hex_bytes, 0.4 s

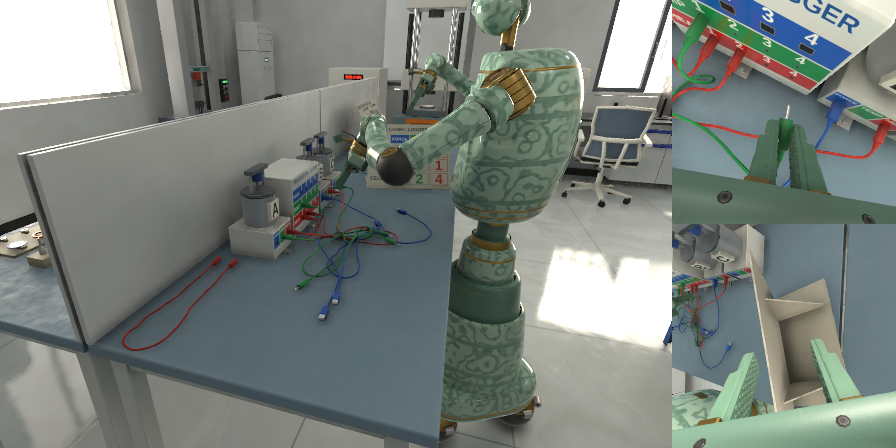R 332 186 1726, -50 75 -42, 1 49 87, 50. L 14 381 1194, -49 87 3, 5 -1 100, 12. Base. Camera 499, 0 40 92, 100 -1 0

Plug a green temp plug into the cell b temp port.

8008008008008008008B269DBA991D6C17F9A56FF0800800800
